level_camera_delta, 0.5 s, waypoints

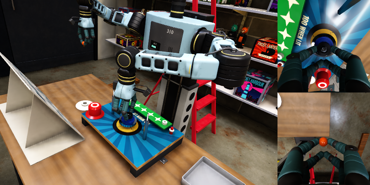R -263 313 1080, 0 100 0, -68 0 73, 16, tips 19 -17 131, 19 15 131, -19 6 128, -19 -6 128. L -12 430 598, 0 100 0, -36 0 -93, 26, tips 19 21 130, 19 -21 130, -19 -5 126, -19 5 125. Base. Camera 534, 5 49 87, 99 -10 0

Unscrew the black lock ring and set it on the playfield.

R500500500500500500485t500510497i497484493m500493497r500507497 L502500481500383500474t500494499i500508497m500505498r500496497 B500500500
